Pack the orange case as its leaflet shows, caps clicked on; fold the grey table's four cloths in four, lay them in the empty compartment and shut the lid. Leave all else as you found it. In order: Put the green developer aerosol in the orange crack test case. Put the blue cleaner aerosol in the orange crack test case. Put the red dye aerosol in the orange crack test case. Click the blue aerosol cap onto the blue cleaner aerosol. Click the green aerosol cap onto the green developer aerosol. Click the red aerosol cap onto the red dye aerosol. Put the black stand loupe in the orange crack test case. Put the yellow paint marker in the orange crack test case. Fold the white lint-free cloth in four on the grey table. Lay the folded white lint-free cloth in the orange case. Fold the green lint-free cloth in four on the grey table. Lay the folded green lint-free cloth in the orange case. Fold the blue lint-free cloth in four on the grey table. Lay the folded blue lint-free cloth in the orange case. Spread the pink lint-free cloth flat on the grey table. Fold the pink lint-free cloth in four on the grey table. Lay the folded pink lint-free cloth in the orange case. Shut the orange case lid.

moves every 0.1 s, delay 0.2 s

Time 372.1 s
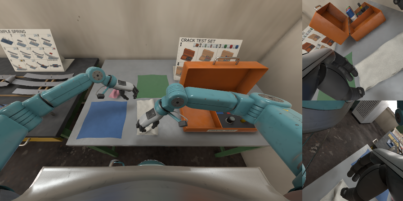C554 R496615293500600500403500474026t515526624i521567625m504567625e589569291 L468617340509600502404509474026t515474624i521433625m504433625e394570281 E500554

B451505499
B455504499
B466503500
B482502500
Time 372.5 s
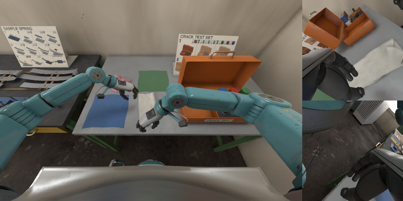C554 R496614293500600500403500474026t515526624i521567625m504567625e589569292 L468617341509600503404509474026t515474624i521433625m504433625e394570282 E500554

hold
hold
hold
hold
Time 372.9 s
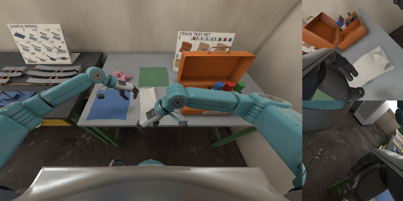C554 R496614293500600500403500474026t515526624i521567625m504567625e589569292 L468617341509600503404509474026t515474624i521433625m504433625e394570282 E500554

hold
hold
Rt500499500i500501500m500501500 Lt500501500i500499500m500498500
R502500502499503500500t500494500i500507500m500507500 L501500499499498500500t500506500i500493500m500493500
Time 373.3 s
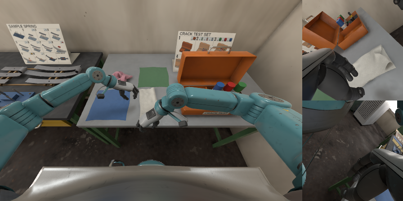C554 R496615293500600500403500474026t515526624i521567625m504567625e589569292 L468617340509600503404509474026t515474624i521433625m504433625e394570282 E500554

R504500504499507500500t500491500i500509500m500509500 L501500497498495500500t500509500i500491500m500490500
R506501506498510501500 L502501495498492500500
R508502508497513501500m500504500 L502501495497490500500
R509502509497515501500 L503501494496489499500
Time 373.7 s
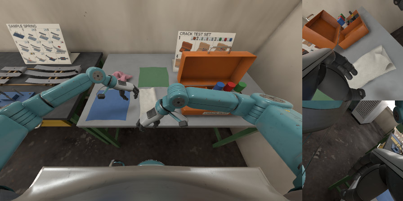C554 R497615294500600499402500479037t515521624i521573625m504573625e590570291 L469617340509600501405509471037t515479624i521427625m504427625e394570281 E500554

R510502510497516500500 L503501493496488499500
R510502511497516500500 L503501493496488500500
R510502511497517501500 L503501493496488500500
R511502511497517501500 L504501493496488499500
